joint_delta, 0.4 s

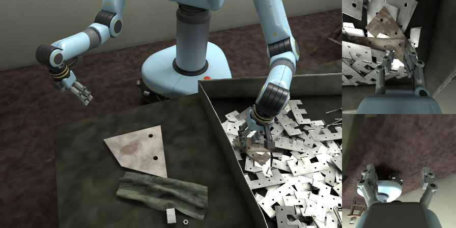R joints 55 0 70 0 -115 0, 599 -241 11, -19 0 -98, 0 -100 0, 104. L joints 37 35 89 43 -109 -149, 515 433 31, -7 -12 -99, 50 -86 7, 24. Torso joints 83. Camera 1131 456 782, -60 -30 -74, -45 89 0

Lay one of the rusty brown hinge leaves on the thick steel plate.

L507495499518506509487
